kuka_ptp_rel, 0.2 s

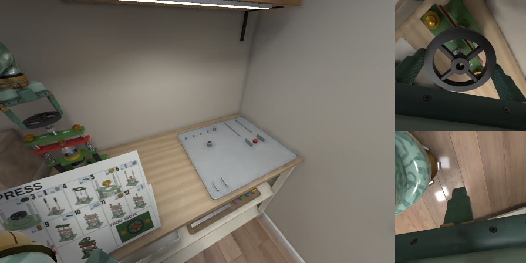R joints -4 12 -26 36 -4 -15 -3, 151 -289 466, 20 -5 -98, 66 -73 17, 0. L joints 104 80 -74 48 128 -142 -74, 337 725 1156, -1 0 -100, 100 -7 -1, 101. Torso joints 375. Base. Head 20 38. Camera 134 29 1425, 74 27 -61, 34 -94 0

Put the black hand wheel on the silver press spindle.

L: PTP_REL {A1 -0.08, A2 0.41, A3 -0.07, A4 0.86, A5 0.45, A6 -0.15, A7 0.59}
L: GRIP(96.6)
